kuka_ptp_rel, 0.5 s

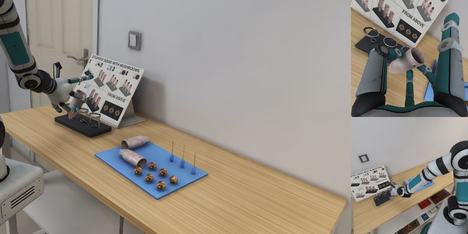R joints -22 6 137 61 -33 81, 601 89 987, 85 -17 -50, -41 -81 -42, 43, tips 0 -32 146, 100 -33 140, 15 21 146, -17 25 145, -89 -29 145. Torso joints 595. Base. Camera -403 -588 1372, 91 24 -34, 30 -95 11

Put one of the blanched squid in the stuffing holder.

PTP_REL {A1 -6.94, A2 10.19, A3 -10.77, A4 7.77, A5 -11.49, A6 -10.54}
GRIP(27.8)
